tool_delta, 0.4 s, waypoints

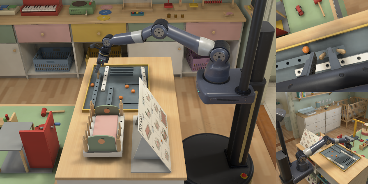R -292 1097 1804, -42 91 0, 1 0 100, 30. Base. Camera 1196, -1 58 81, 100 2 0

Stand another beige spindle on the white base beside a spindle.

R500499501 B500500500
